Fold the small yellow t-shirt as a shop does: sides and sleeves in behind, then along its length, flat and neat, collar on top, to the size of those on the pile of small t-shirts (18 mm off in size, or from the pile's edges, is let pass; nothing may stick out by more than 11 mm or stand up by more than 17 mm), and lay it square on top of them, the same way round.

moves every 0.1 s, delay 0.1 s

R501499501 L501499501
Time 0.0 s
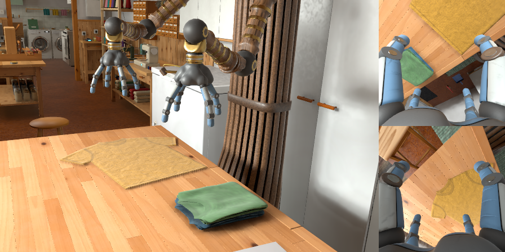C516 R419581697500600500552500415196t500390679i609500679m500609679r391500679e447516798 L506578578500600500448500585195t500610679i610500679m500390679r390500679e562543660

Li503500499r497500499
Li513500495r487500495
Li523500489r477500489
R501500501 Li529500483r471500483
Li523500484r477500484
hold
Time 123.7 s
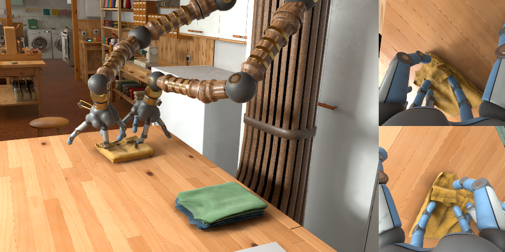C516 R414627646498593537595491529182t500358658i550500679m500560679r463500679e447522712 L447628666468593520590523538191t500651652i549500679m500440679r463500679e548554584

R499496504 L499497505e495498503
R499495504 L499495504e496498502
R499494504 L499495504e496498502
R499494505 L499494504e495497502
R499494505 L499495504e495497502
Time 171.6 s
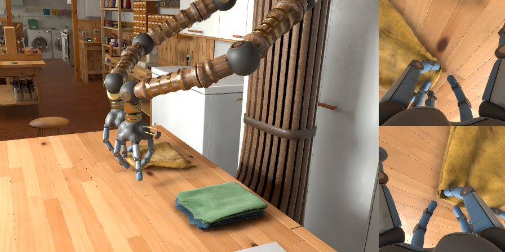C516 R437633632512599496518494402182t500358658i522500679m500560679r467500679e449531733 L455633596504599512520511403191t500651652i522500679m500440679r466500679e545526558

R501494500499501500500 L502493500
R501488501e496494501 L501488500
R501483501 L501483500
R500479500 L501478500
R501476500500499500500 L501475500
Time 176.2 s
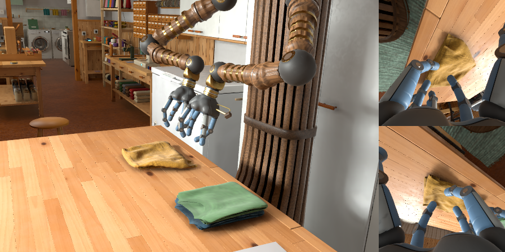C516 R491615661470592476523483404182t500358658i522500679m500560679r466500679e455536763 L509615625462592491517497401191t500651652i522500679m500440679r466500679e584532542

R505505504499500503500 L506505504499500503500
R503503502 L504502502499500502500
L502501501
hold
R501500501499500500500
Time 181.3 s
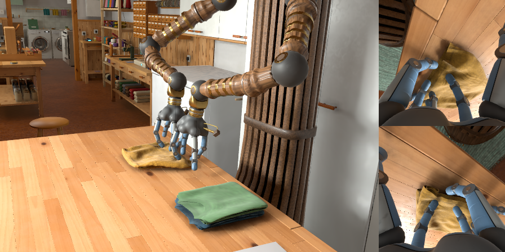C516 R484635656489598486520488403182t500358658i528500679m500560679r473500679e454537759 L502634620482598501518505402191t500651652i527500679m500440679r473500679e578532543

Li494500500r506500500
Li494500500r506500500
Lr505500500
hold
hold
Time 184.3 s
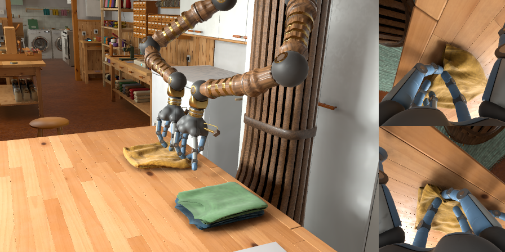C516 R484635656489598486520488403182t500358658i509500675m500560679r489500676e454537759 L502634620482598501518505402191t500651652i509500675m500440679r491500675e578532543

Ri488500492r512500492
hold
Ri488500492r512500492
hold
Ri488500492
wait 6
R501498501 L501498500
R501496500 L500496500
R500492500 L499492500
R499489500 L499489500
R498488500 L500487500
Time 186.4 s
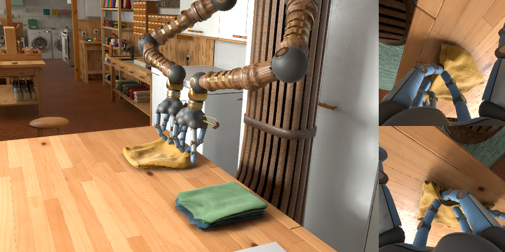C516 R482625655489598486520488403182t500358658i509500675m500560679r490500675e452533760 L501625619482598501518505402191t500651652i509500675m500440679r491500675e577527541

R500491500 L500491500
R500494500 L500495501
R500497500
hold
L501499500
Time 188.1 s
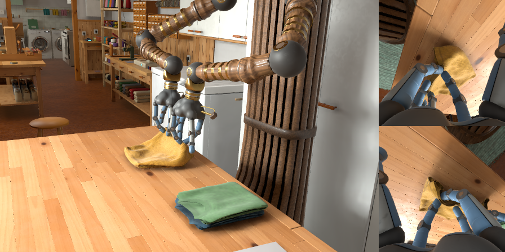C516 R479615654492599486521488403182t500358658i509500675m500560679r490500675e449528760 L498615618484599501520504402191t500651652i509500675m500440679r491500675e575523539

R489478495 L488477494501501498500
R488477494501501498500 L486477493501501498500
R487478493501501498500e491485494 L486478493501501498500e488483497
R486480493501500498500 L486480493501500498500e488483498
R486481493501500498500 L485481493501500498500
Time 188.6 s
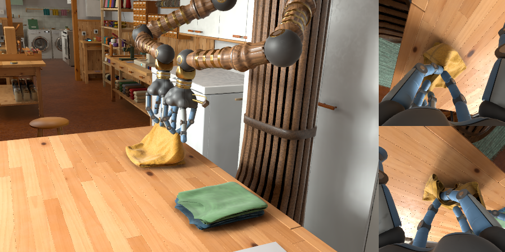C516 R472604650495599488520489403182t500358658i509500675m500560679r490500675e445520758 L490604614488599503518505402191t500651652i509500675m500440679r491500675e569514537

R484481493501500497500 L484482493501500498500
R483482492501500497500 L483482492501500497500
R482484491502500497500 L481483490502500496500r512500492
R480485490502500497500 L480484490502500496500
R479485490501500497500 L479486490502500497500
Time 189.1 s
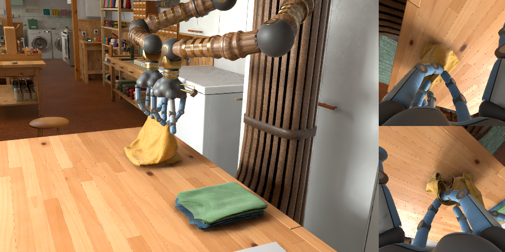C516 R462594646501600491519491402182t500358658i509500675m500560679r490500675e442514754 L480594609494600506519507402191t500651652i509500675m500440679r491500675e563508538

R479487490501500497500 L479487490501500498500
R479489490 L480489490501500499500
R479491490e495490489 L479491490e486492504
R478492490500500500500 L478492489500500500500
R478493489 L478493490
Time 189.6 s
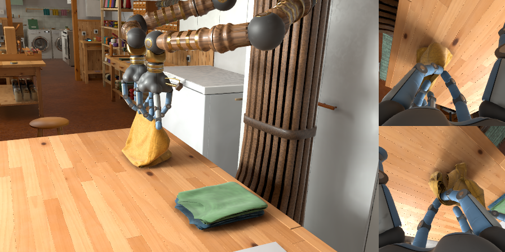C516 R450589640504600492519492402182t500358658i509500675m500560679r490500675e439509749 L468589603497600508519508402191t500651652i509500675m500440679r491500675e556503540

R480495490 L481495491
R483496492 L484496492
R487497494 L487497493
R490498495 L490499495
R494499497 L494499497
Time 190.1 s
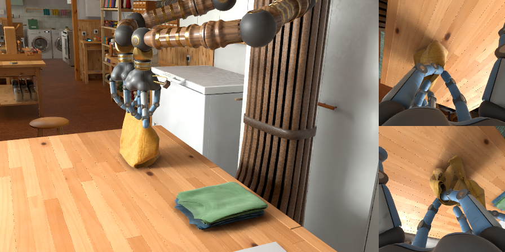C516 R440587635505600492519492402182t500358658i509500675m500560679r490500675e438508745 L458587598497600508519508402191t500651652i509500675m500440679r491500675e551502542

R497499499 L497499498
R499499500 L499499499
hold
hold
hold
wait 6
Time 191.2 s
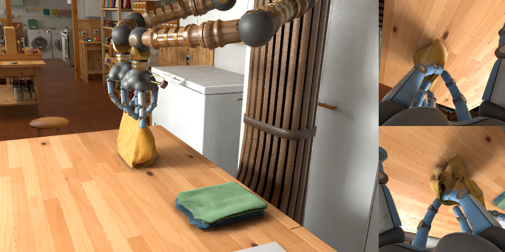C516 R439587635504600492519491402182t500358658i509500675m500560679r490500675e438508745 L457587598497600508519508402191t500651652i509500675m500440679r491500675e551502542

B503500500
B510499500
B519498500
B527497500
B532497499
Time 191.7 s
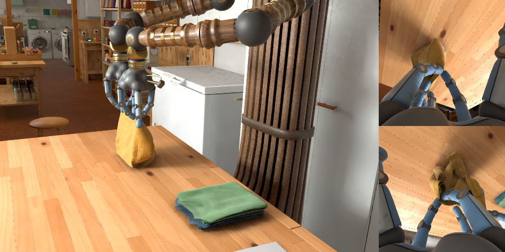C516 R433587632504600492519491402182t500358658i509500675m500560679r490500675e432508741 L451587595496600507519508402191t500651652i509500675m500440679r491500675e544502540

B534497499
B531497500
B525497500
R505497502 B516498500
B507499500
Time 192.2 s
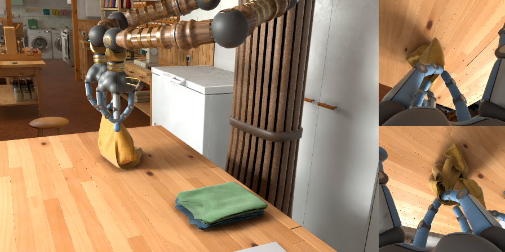C516 R418587625505600492519491402182t500358658i509500675m500560679r490500675e418507735 L436587588497600508519508402191t500651652i509500675m500440679r491500675e530502533

hold
hold
hold
hold
hold
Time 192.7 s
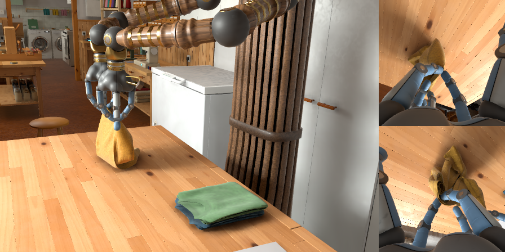C516 R419587625504600492519491402182t500358658i509500675m500560679r490500675e418508735 L437587588497600507519508402191t500651652i509500675m500440679r491500675e530502533

hold
hold
hold
hold
hold
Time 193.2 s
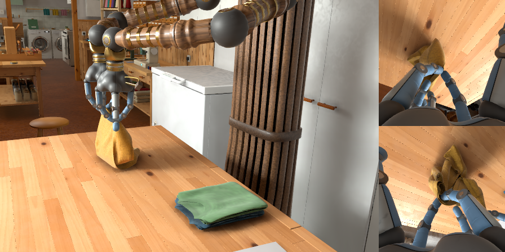C516 R419587625504600492519491402182t500358658i509500675m500560679r490500675e418508735 L437587588497600508519508402191t500651652i509500675m500440679r491500675e530502533

hold
hold
R500500500 L500500500
R500501499 L500501500500500501500
R498503498500500501500 L498503499
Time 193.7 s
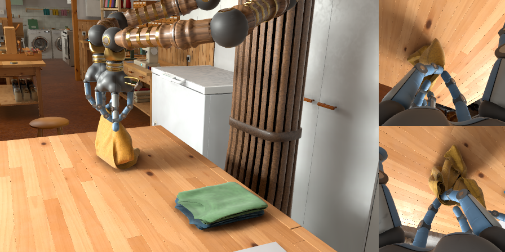C516 R418588625504600492519491402182t500358658i509500675m500560679r490500675e418508735 L436587588496600508519508402191t500651652i509500675m500440679r491500675e530503533

R496505498 L496505497
R494507497 L494507496
R492508495 L492508496
R490510494 L490510495
R488512494 L489512494
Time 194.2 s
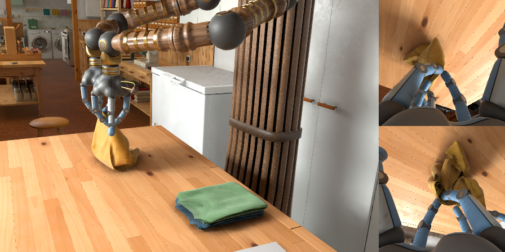C516 R413593622504600492519492402182t500358658i509500675m500560679r490500675e418509732 L431593586496600508519508402191t500651652i509500675m500440679r491500675e528505535

R488514494 L488514493
R488515493 L487515493
R487516493 L487516493
R487515493e502504486 L488516493e488505511
R488515494e502504486 L488515493
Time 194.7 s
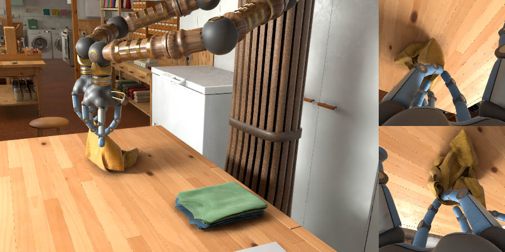C516 R406601619504600492519492402182t500358658i509500675m500560679r490500675e419513726 L425601582497600508519508402191t500651652i509500675m500440679r491500675e523508540

R489516494e502506485 L488515494
R489517494e503507485 L489517494
R489516494 L489517495
R489517494 L490517495
R489518495 L490517495
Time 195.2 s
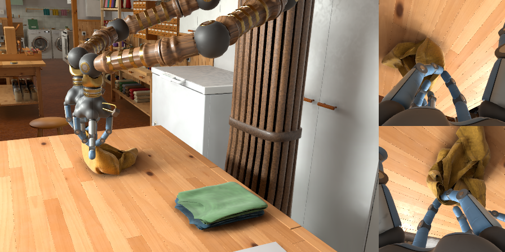C516 R400610615504600492519492402182t500358658i509500675m500560679r490500675e421516720 L418610578496600508518509402191t500651652i509500675m500440679r491500675e518512546

R491518495 L490518495
R491518496 L491519495
R491518496 L491518495
R491518496 L491518495
R491519495 L491519496
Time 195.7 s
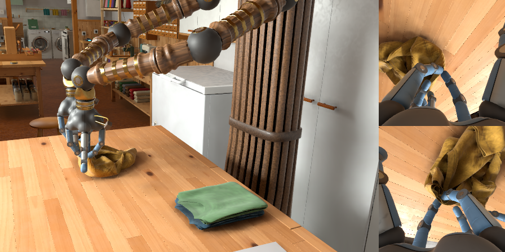C516 R393622612504600492519492402182t500358658i509500675m500560679r490500675e424521713 L411622575497600508518509402191t500651652i509500675m500440679r491500675e513518553

R490518495e506505479 L491518496
R490517495e506504479 L491517495
R491515495e507505479 L491515495
R493513496 L492513496
R493510497 L493510497
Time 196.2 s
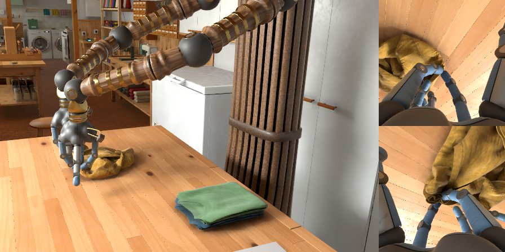C516 R388631609504600492519492402182t500358658i509500675m500560679r490500675e427523705 L405631572496600508519509402191t500651652i509500675m500440679r491500675e506521563

R495508497 L496508498
R496505498 L497505498
R498503499 L499503498
R499502500 L500502500
hold
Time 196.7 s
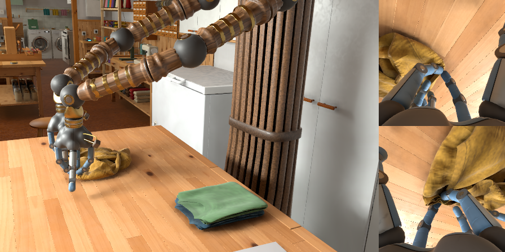C516 R385634608504600492519492402182t500358658i509500675m500560679r490500675e429525701 L403634571496600508518508402191t500651652i509500675m500440679r491500675e503523569

L501499500
hold
hold
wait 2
L503498501
hold
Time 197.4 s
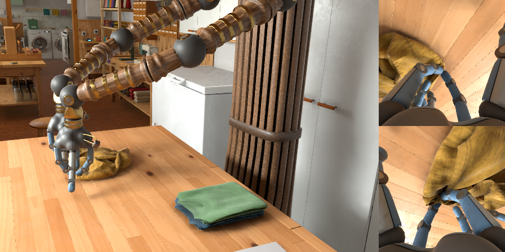C516 R385634608504600492519492402182t500358658i509500675m500560679r490500675e429525701 L403634571496600508519508402191t500651652i509500675m500440679r491500675e503523569

L503498500
hold
hold
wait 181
R501498501 L503497500
R501496503500499500500 L504496500501499500500
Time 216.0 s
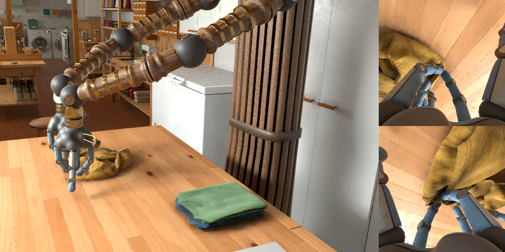C516 R385634608504600492519492402182t500358658i509500675m500560679r490500675e428525701 L403633571496600508519508402191t500651652i509500675m500440679r491500675e504522568

R502492503 L505493500
R504490502500499500500 L506490503500499500500
R505486503500498500500 L508486504500498500500e502493490
R505483504500497500500 L509483504500498500500
R505480504500497500500 L509479505500497500500
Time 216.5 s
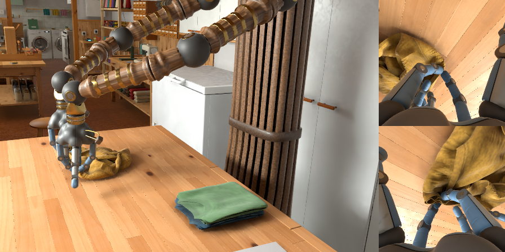C516 R386627610504600492522492403182t500358658i509500675m500560679r490500675e426523706 L406628572496600508522509403191t500651652i509500675m500440679r491500675e508520560

R507478504500497499500e494489505 L511477507500496500500
R507474505500496499500 L513475508500496499500
R507471505500495500500 L514471509501496499500
R508468506500494500500 L515468510501495500500e509487483
R508465506500493500500 L516466512501493500500
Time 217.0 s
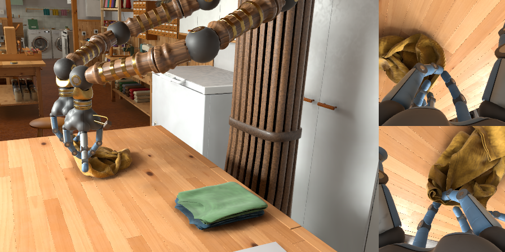C516 R389615612504600492529491405182t500358658i509500675m500560679r490500675e422516714 L412615576495600507529508405191t500651652i509500675m500440679r491500675e515514549

R508464507501493499500 L517463513500493499500
R508463507501492499500e493481506 L518463514501493499500
R508463506500492499500e493480506 L518463514501492499500
R507463506500492500500e494482507 L518463515501491499500
R507464507500491499500e494482505 L517463516501491499500
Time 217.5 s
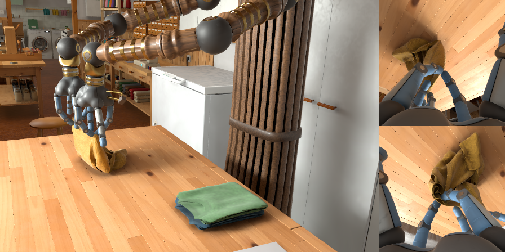C516 R393595616505600493542491410182t500358658i509500675m500560679r490500675e417506721 L421595583494600506543508410191t500651652i509500675m500440679r491500675e522506540

R507464507500491499500 L516464516501492499500
R507464506500491500500 L516464516500491499500e502485494
R507464506501490500500 L516464517500491500500e500484495
R507465505501490499500 L516465517501491500500e501486495
R507466505500490499500i488500492 L516465517501490499500e499487497
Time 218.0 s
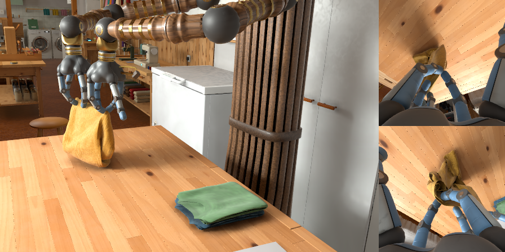C516 R397574619506600494559492420182t500358658i509500675m500560679r490500675e415496725 L430574593492600505559509420191t500651652i509500675m500440679r491500675e525498535

R507466505500490499500 L516466518501490499500e497487499
R507466506500490500500 L515466519500490499500
R507466506500489500500 L515467520500490499500
R506467506501489500500 L514466522501489500500
R506467506501489499500e498482498 L514467523501488500500e493487503
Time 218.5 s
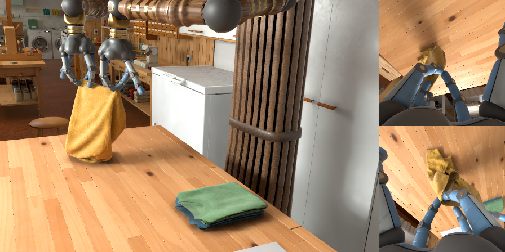C516 R400556622507600496574492433182t500358658i509500675m500560679r490500675e413486728 L438555603491600504574509434191t500651652i509500675m500440679r491500675e524490534

R506468506500488499500e498480498 L513468523500488499500e489483505
R505468506500487500500 L512468524500488499500e487484507
R505468507500487500500 L511469526500488499500e486487509
R505468507500487500500 L510468527500487500500e485485510
R505469507500486500500 L510469528501487500500r512500492e483483513
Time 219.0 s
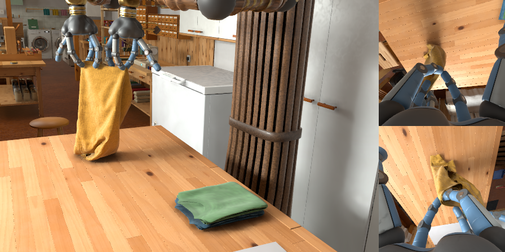C516 R402538626508600497588492453182t500358658i509500675m500560679r490500675e413476731 L444538616491600502588509454191t500651652i509500675m500440679r491500675e518481537

R506470507501486500500 L509469528501486499500
R506468507501486500500 L508469528500486499500
R506470507500486499500 L507471530500486500500
R506470508500485499500 L505470531500485500500
R506471508501485500500 L505472530500485500500e482479519
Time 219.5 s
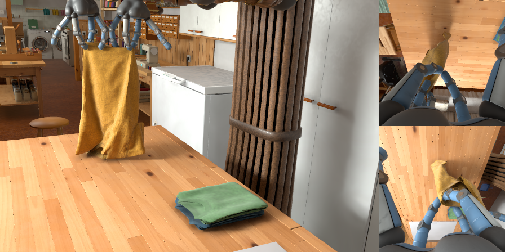C516 R404523629509600500597491476182t500358658i509500675m500560679r490500675e413468732 L447523631491600500597509477191t500651652i509500675m500440679r491500674e507471546

R507473508501486500500e502477499 L504473529501486500500e485466520
R507475507500487500500e503469502 L503475527501487500500e489462518
R507476506500487500500e503476501 L503476524500488500500e489470518
R507481505500489500500e502487499 L503481521500489500500e489483518
R505483504500490500500e503485499 L501483519501490500500e490489516
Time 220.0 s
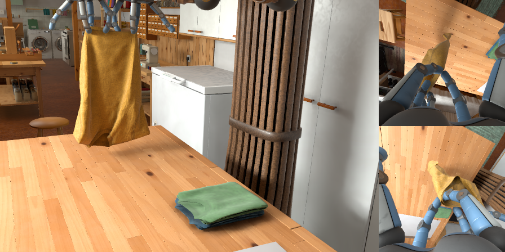C516 R407509634508600502600492504182t500358658i509500674m500560679r490500675e414456734 L448509647491600497600509504191t500651652i509500675m500440679r491500674e500454557

R504485504500491500500e503482499 L500485516501492500500
R505487503500493500500e503484499 L501488513500493500500
R505490502500495500500e502490498 L502490510500494500500r512500492
R505492502500496500500 L502492509500496500500
R504494502500497500500 L501495505500498501500
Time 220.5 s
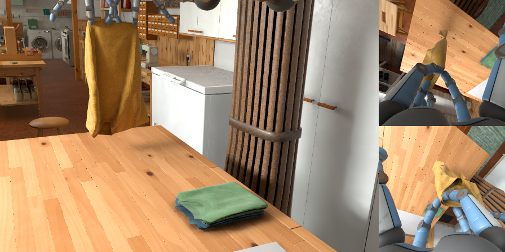C516 R408503636508600503598492516182t500358658i509500674m500560679r490500675e416448736 L447503654492600496598508517191t500651652i509500675m500440679r491500674e496449564

R503496501500498500500 L501497503500498501500
hold
hold
hold
hold
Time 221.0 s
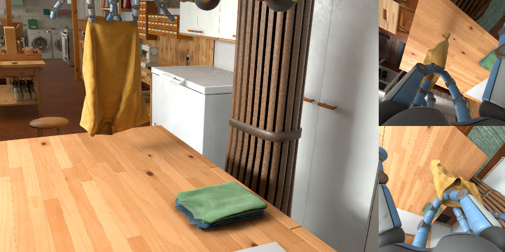C516 R409502636508600503598492519182t500358658i509500674m500560679r490500675e416448736 L447502655492600496598509519191t500651652i509500675m500440679r491500674e496449565

hold
R503499499
L502500499
hold
hold
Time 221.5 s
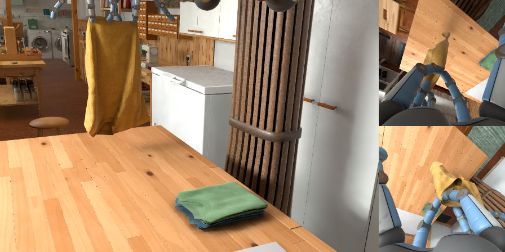C516 R409502636508600503598491519182t500358658i509500674m500560679r490500675e416448736 L447502655492600496598509519191t500651652i509500675m500440679r491500674e496449565

hold
hold
hold
hold
hold
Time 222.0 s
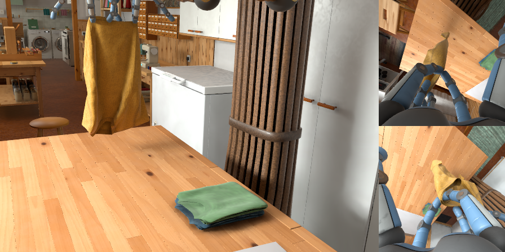C516 R409502636508600503598491519182t500358658i509500674m500560679r490500675e416448736 L447502655492600496598509519191t500651652i509500675m500440679r491500674e496449565

hold
hold
hold
hold
hold
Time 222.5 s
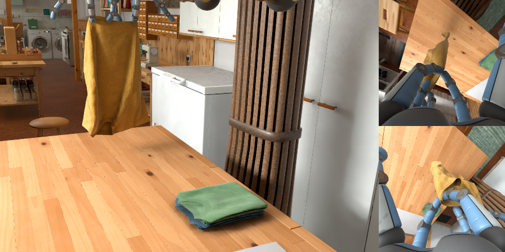C516 R409502636508600503598491519182t500358658i509500674m500560679r490500675e416448736 L447502655492600496598509519191t500651652i509500675m500440679r491500674e496449565

hold
hold
hold
hold
hold
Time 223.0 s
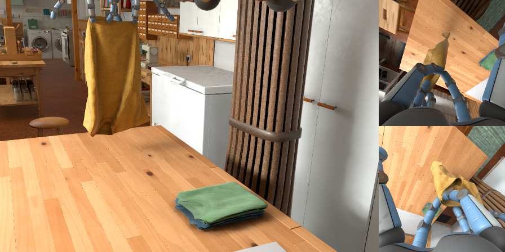C516 R409502636508600503598491519182t500358658i509500674m500560679r490500675e416448736 L447502655492600496598509519191t500651652i509500675m500440679r491500674e496449565

hold
hold
hold
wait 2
B500499500
B497492500
